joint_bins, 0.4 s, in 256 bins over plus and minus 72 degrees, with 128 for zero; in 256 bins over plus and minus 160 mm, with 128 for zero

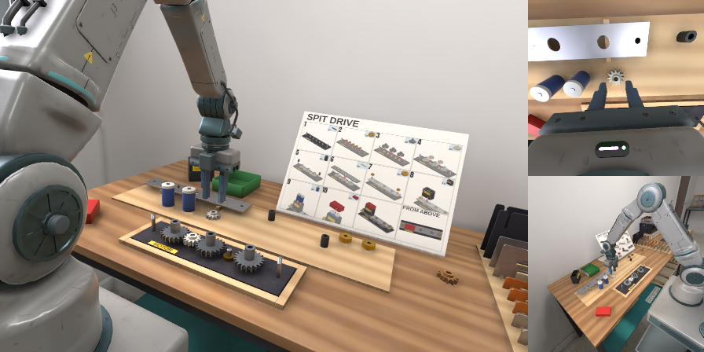R joints -12 31 -3 110 1 39 6, 532 85 917, 0 -1 -100, 6 -100 1, 34. Torso joints 532. Base. Camera -69 -311 1220, 87 38 -32, 43 -90 9

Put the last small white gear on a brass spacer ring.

128 129 128 128 128 126 128 79 128 128 128 128
